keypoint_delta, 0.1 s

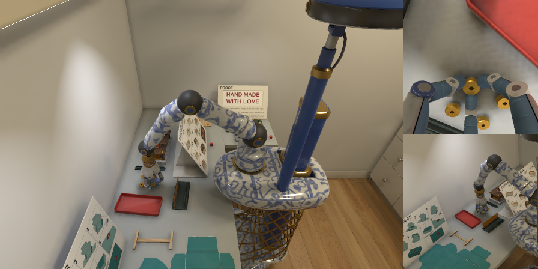R -237 974 814, 1 100 0, -100 1 -2, 20, tips 0 -17 146, 16 9 146, -16 10 146. Base. Camera 993, 1 62 78, 100 -1 0

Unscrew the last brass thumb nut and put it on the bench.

R500503500484499500515499501t500507497i489494495m511495495 B500500500
